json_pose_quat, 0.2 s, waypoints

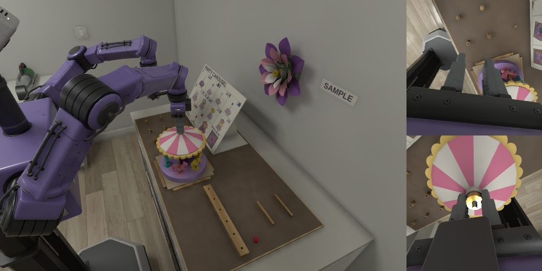R 519 -14 229, 1 0 -100, -40 -92 0, 25. L 492 229 253, 0 0 -100, 84 -55 0, 30. Camera 280 -686 755, 35 70 -63, 89 -45 -1
{"right": {"position": [0.519, -0.014, 0.229], "rotation": [0.000, -0.979, 0.206, -0.003], "gripper": 0.025}, "left": {"position": [0.492, 0.229, 0.253], "rotation": [0.001, -0.879, -0.476, 0.001], "gripper": 0.030}}

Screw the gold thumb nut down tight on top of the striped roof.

{"right": {"rotation": [0.000, -0.968, 0.253, -0.003], "gripper": 0.019}}
